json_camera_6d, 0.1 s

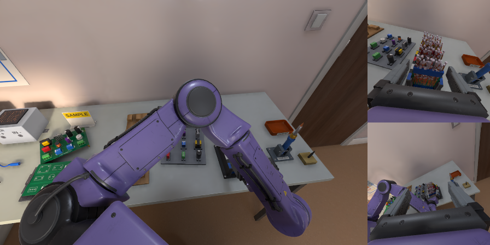R 360 60 170, -18 -42 89, 95 16 27, 94. L 221 125 566, -12 -42 90, 99 -10 8, 94. Base. Head 35 46. Camera 609, 0 -69 -72
{"right": {"position": [0.360, 0.060, 0.170], "rotation": [0.253, -0.896, -0.366, 0.950, 0.158, 0.270], "gripper": 0.094}, "left": {"position": [0.221, 0.125, 0.566], "rotation": [-0.061, -0.902, -0.427, 0.991, -0.104, 0.078], "gripper": 0.094}, "base": [0.000, 0.000, 0.000], "head": [0.611, 0.803]}

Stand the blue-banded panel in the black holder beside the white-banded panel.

{"right": {"position": [0.360, 0.060, 0.170], "rotation": [0.253, -0.896, -0.366, 0.950, 0.158, 0.270], "gripper": 0.094}, "left": {"position": [0.219, 0.131, 0.539], "rotation": [-0.062, -0.912, -0.406, 0.992, -0.099, 0.072], "gripper": 0.094}, "base": [0.000, 0.000, 0.000], "head": [0.609, 0.803]}
